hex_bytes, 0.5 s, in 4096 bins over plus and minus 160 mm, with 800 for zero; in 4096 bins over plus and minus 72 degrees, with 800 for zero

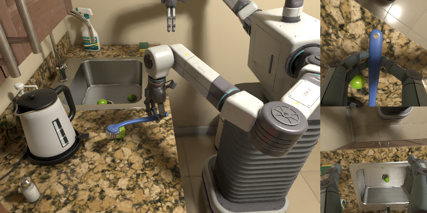R 52 368 1194, 0 100 0, 6 0 -100, 126, tips 0 -75 146, 12 74 147, -12 74 147. L -16 544 662, -4 100 3, 51 5 -86, 19, tips 0 20 145, 12 -15 146, -12 -15 146. Camera 628, 0 60 80, 100 -1 0

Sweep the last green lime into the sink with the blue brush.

8047FE7FF8008008000008008008008008008008008008008148009468038177FFF78800800800800800800800800800
